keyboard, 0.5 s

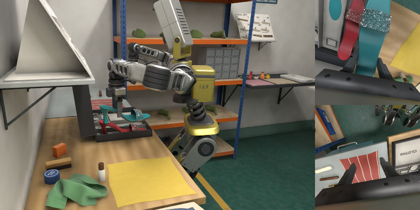R -165 349 1668, -9 100 -3, 30 0 -95, 70. L -170 376 1083, 0 100 0, 43 0 -90, 54. Base. Camera 531, 1 30 95, 100 -2 0

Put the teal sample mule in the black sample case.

L> a21 r16 w110 e3 x10
